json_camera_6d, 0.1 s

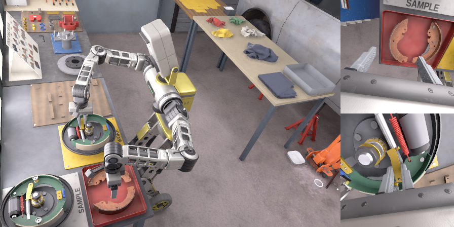R -466 42 1388, -18 71 68, -96 1 -26, 17. L -235 285 1050, -18 71 68, -30 -70 65, 90. Base. Camera 1165, 18 -71 -68
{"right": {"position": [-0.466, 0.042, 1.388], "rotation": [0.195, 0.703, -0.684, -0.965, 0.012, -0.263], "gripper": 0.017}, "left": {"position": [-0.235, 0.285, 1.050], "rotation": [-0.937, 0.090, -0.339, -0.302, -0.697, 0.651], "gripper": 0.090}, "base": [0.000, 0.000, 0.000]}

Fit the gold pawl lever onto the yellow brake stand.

{"right": {"position": [-0.467, 0.040, 1.385], "rotation": [0.196, 0.703, -0.683, -0.964, 0.011, -0.266], "gripper": 0.000}, "left": {"position": [-0.235, 0.285, 1.050], "rotation": [-0.937, 0.090, -0.339, -0.302, -0.697, 0.651], "gripper": 0.090}, "base": [0.000, 0.000, 0.000]}
